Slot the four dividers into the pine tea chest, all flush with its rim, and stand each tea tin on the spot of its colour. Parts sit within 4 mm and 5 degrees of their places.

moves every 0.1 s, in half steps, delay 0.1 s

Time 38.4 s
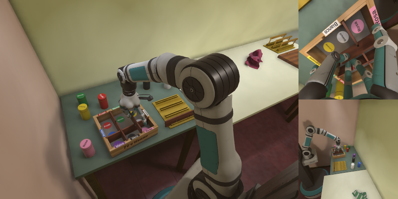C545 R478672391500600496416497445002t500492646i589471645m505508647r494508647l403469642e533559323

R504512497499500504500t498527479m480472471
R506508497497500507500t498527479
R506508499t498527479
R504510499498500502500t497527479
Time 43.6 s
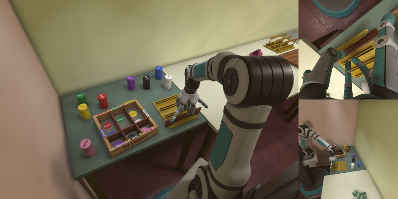C545 R551676402500600500456500590021t500482647i608465634m511515646r489515647l387463629e553555318

R500532498t500505500r504495500
R500524500t500505500m497496500r504495500
R500516500t500505500m497496500r504495499
Rt500505500m497496500r504495499
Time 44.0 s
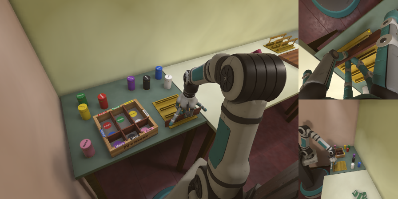C545 R550681402500600500456500590011t500487647i611464631m509512647r492511647l387463629e553556321

Rt500505500m497496500r504495500
Rt500500499m496496500r501499500
Rt500503498m498498498r502497498
R502498498t500514491i500501500m492490492r508489491l503501503
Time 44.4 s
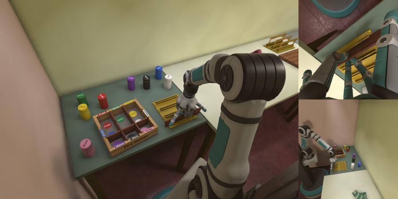C545 R550682402500600500456500590006t500489648i611464631m507509648r494509648l387463629e553556322

R502482498t500525483i497501502m487483484r514481484l505502505
R500462498t500531476i495502505m483478479r518476478l506502505
R492434499500504500500i494502505l506502505
R477418498498506500500t500529477i495501504l506502505
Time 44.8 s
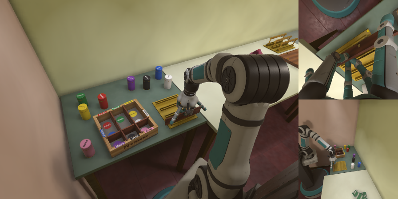C545 R550677401500600500456500590002t500492646i606466636m506508646r495507647l392465634e553555319

R448426495l506502505
R417448490498498502500i497501502l506502504
R396472488498492502500i498501502l506502504
R390490487498490500500l505502503
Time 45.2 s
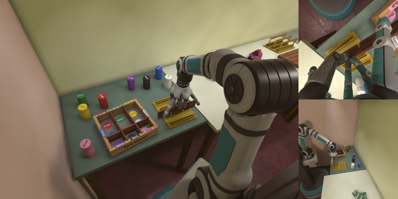C545 R534663400499600499456500590002t500492646i601467639m506508646r495507647l400468640e551553311

R388500489498492500500i498501501l506502504
R386500489498492502500
R386500488496492503500i501500499r516477478l505501503
R388500487496492503500
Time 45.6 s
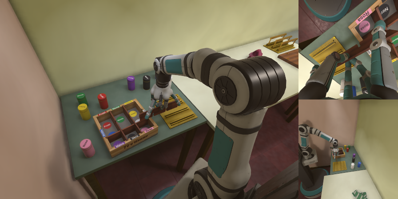C545 R510663397500600497451502587002t500492646i595469643m506508646r495507647l406470643e546555315

R388500487498494502500l501500500
R388498487498496502500
R390498487498496500500r516477479l501500500
R392500488l502501501
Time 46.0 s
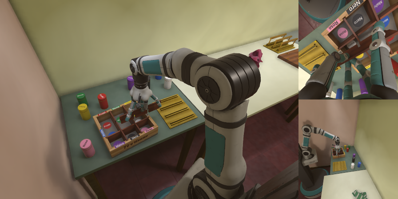C545 R489663394500600496448503585002t500492646i595469643m506507646r495507647l407470644e540556319

R405500490498498500500
R423498491l503501501
R448498493498500502500
R469498495
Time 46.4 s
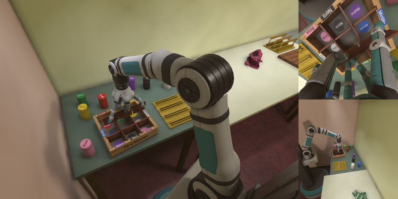C545 R469663392501600495447505585002t500492646i595469643m506507646r495507647l410471645e531560324

R487498498
hold
hold
hold
R502502502500500498500
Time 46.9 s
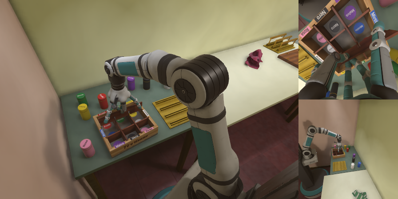C545 R466663392500600495447505585002t500492646i595469643m506507646r495507647l411471645e529561324

R502508502501498494500
R502512502
R502512500
R504516499
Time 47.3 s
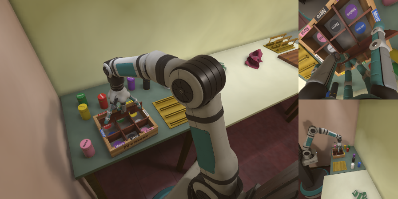C545 R466665392503600495447506584002t500492646i595469643m506507646r495507647l411471645e527562326

R504522499
R502528500
R500530500
R500526500
